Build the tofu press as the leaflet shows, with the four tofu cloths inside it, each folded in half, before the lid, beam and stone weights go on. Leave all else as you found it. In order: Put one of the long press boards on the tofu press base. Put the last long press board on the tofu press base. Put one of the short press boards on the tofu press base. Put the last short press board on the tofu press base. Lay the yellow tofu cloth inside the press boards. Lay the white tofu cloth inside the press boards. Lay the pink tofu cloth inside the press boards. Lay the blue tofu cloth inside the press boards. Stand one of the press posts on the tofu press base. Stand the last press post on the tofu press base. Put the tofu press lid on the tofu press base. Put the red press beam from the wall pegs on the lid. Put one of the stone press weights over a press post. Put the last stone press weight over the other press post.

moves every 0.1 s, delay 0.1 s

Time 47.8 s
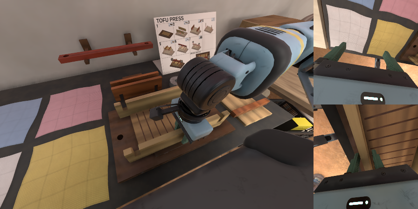C550 R520586286499600500462500593036e592524314 L383545257500600501593500538110e380494179 E478550

R500470500e501483494
R500469501e503484494
R497473505
R493479510
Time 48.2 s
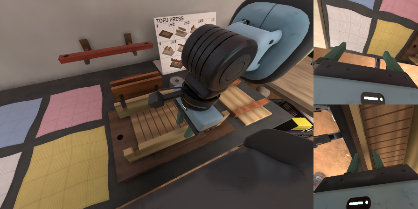C550 R520573286499600500462500593036e593516312 L383545257500600501593500538110e380494179 E478550

R486487521
R478493532
R474498539e481502507
R473499541501500500497e478500506
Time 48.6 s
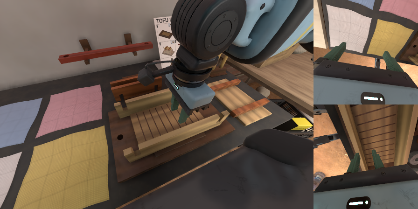C550 R514567295500600500462500593036e589515313 L383545257500600501593500538110e380494179 E478550

R473499542501500500500e476501506
R472500542e473504507
R472500543e472503506
R472499543501500500496e470503505
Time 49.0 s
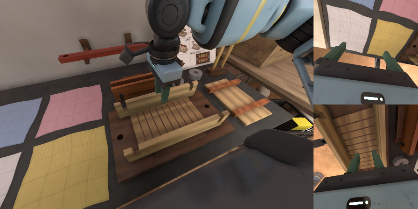C550 R502566313500600500462500593036e579516316 L383545257500600501593500538110e380494179 E478550

R472499542e469504504
R472499542e467502502
R472500542e464504501
R473500541e464504499
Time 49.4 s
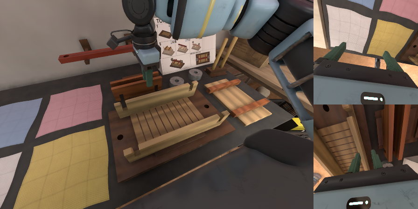C550 R490566331500600500462500593032e565517317 L383545257500600501593500538110e380494179 E478550

R476502535e464504498
R481505528501500500497e470505497
R487512519501500500497
R493516512
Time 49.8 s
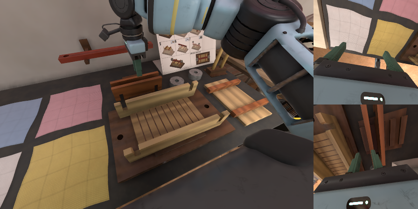C550 R480567347500600500462501593029e550519317 L383545257500600501593500538110e380494179 E478550

R497523506
R498523502
R500520500
R500513500
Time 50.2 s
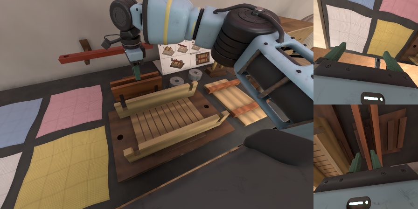C550 R477576350500600500462500593029e547525317 L382545257500600501593500538110e380494179 E478550

R500507500
hold
hold
hold
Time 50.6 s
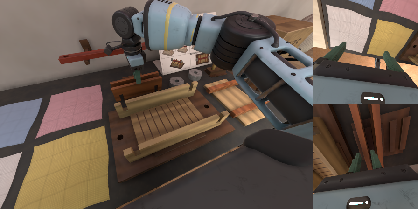C550 R477580350500600501462499593029e548527318 L382545257500600501593500538110e380494179 E478550

R500504500
R500509501
R500514501
R499516501
R500518500e501507501
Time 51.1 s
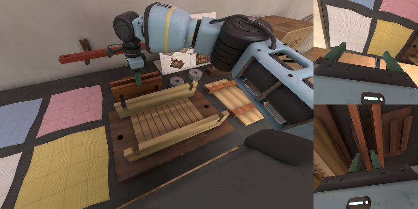C550 R477583350500600501462499593029e548528318 L382545257500600501593500538110e380494179 E478550

R500518500e500506501
R500515500e499505501
R500511500
R500506500
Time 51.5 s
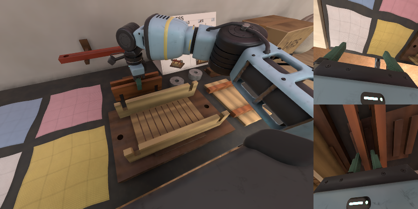C550 R477590350500600501462499593029e548531318 L383545257500600501593500538110e380494179 E478550

R500502500
hold
hold
R500500500500500500471
hold
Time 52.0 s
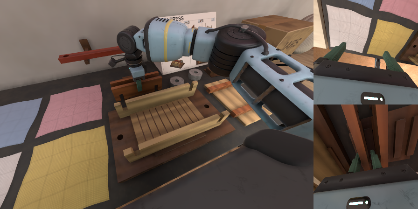C550 R477591350500600501462499593029e548532318 L383545257500600501593500538110e380494179 E478550

hold
hold
hold
hold
R500495500
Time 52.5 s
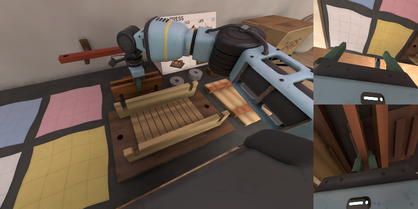C550 R477591350500600500462500593016e548532318 L383545257500600501593500538110e380494179 E478550

R500488500
R500478500
R500471500
R500466500
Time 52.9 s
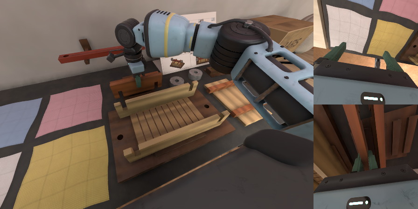C550 R477585350500600501462500593016e548529318 L383545257500600501593500538110e380494179 E478550

R500465500
R500465500e497480495
R500466499
R500467499500501500500
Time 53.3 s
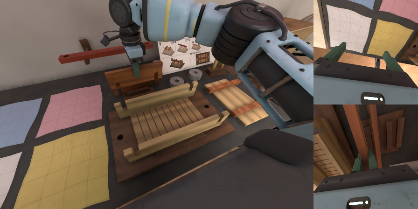C550 R477570350500600501462499593016e547523317 L382545257500600501593500538110e380494179 E478550

R499471497500502500500
R500478493500505500500
R500486488500509500500
R500494483500513500500
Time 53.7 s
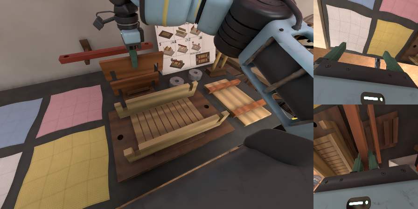C550 R477559348500600501468499595016e546517315 L382546257500600501593500538110e380494179 E478550

R500498479500517500500e511493499
R500500477499518501500e509493500
R500500477499518501500
R500500478500518500500
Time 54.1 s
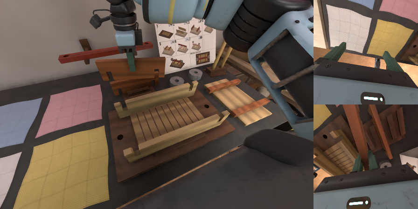C550 R477558339500600500492500600016e550514315 L383545257500600501593500538110e380494179 E478550

R499500477500518500500
R499500476499518500500
R500500477499518500500
R500500478500518500500e504493498
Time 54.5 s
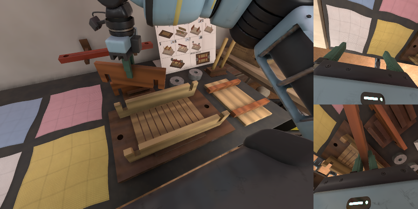C550 R477558328500600500520500598016e553512315 L383545257500600501593500538110e380494179 E478550

R500500477500518500500e504491497
R499500476500518500500e502492497
R499500477500518500500e502493497
R499500477499518501500e502492497
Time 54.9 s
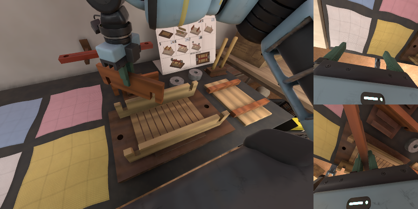C550 R477559318500600501546499589016e554509314 L383545257500600501593500538110e380494179 E478550

R500500477499518501500
R500500477500518500500
R500500477500518500500
R500500477500518500500
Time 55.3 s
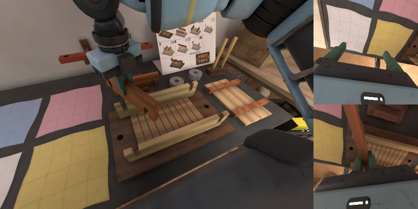C550 R477559308500600501568500573016e554506312 L382545257500600501593500538110e380494179 E478550

R500500477499518500500
R500501477499518500500e497501500
R499500479500517500500e498501500
R499500482500515500500e497499499
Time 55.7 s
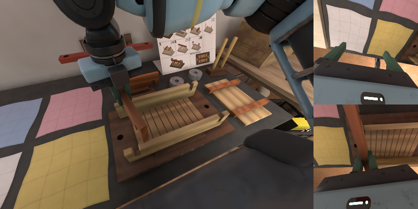C550 R477559298500600500586500552016e554504311 L383545257500600501593500538110e380494179 E478550

R500501485500512500500e497501500
R500505491499507500500e498507503
R500509496499503500500e498511505
R500511499e499511505
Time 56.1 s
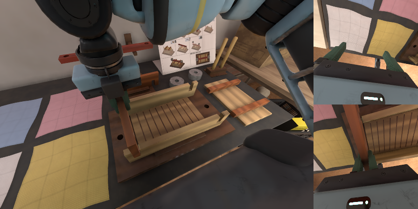C550 R477561293500600500592500538016e552505311 L383545257500600501593500538110e380494179 E478550

R500511499e499507503
R500506499
hold
hold
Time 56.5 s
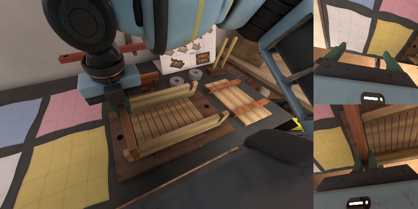C550 R477565293500600500593500538016e552508313 L383545257500600501593500538110e380494179 E478550

R500503501
R500506501
R500508500
R500508500
R500510500
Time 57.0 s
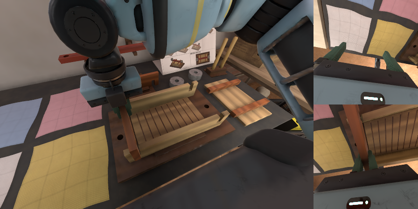C550 R477567293500600500593500538016e551509313 L383545257500600501593500538110e380494179 E478550

R500512500
R500514500
R500514500
R500512500
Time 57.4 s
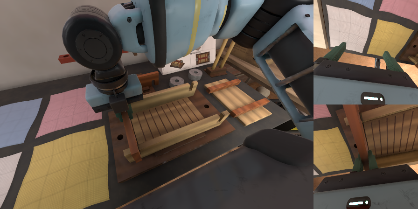C550 R477572293500600500593500538016e551512314 L383545257500600501593500538110e380494179 E478550

R500509500
R500506500
R500506500
R500506500
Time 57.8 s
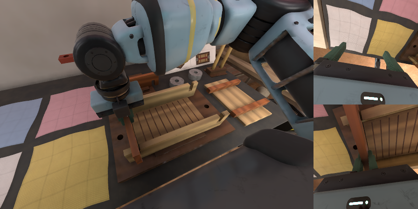C550 R477577293500600500593500538016e551514315 L383545257500600501593500538110e380494179 E478550

R500506500
R500503500
R500501500501500500500
hold
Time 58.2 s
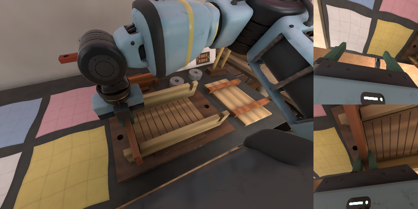C550 R477579293500600500593500538016e551515315 L383545257500600501593500538110e380494179 E478550

hold
R500503500e501499500
R500508500e499501500
R500510500e499504501
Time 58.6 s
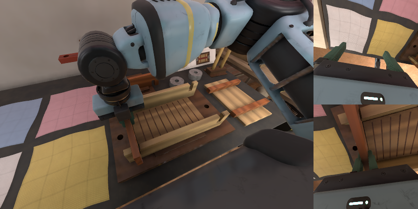C550 R477580293500600500593500538016e550515315 L383545257500600501593500538110e380494179 E478550

R499510500e498504501
R500509501
R500507501
R500506501
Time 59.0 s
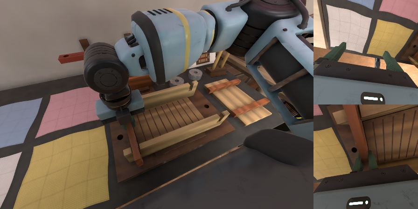C550 R477584293500600500592500538016e550517316 L383545257500600501593500538110e380494179 E478550

R499505500
R499505500
R500505501
R500504500
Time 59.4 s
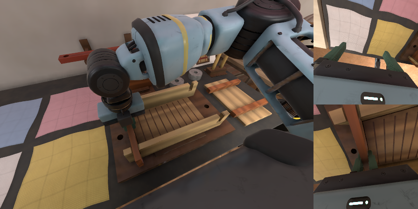C550 R477586293500600500592500538016e549518316 L383545257500600501593500538110e380494179 E478550

hold
hold
R500504500500500500520
hold
hold
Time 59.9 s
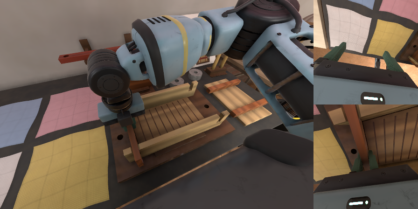C550 R477587293500600500592500538025e549519316 L383545257500600501593500538110e380494179 E478550

hold
hold
hold
R500495500
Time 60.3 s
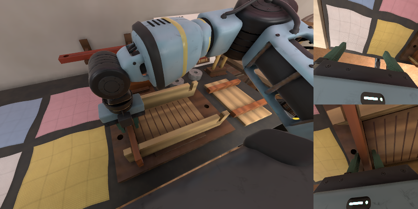C550 R477587293500600500592500538036e549519316 L383545257500600501593500538110e380494179 E478550

R500488500
R500479500
R500473500
R500469500
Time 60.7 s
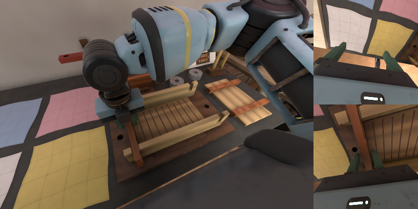C550 R477581293500600500593500538036e550517316 L383545257500600501593500538110e380494179 E478550

R500469501500499500500e505483495
R500474504500497500500
R500481509500494500500
R499490516500489500500
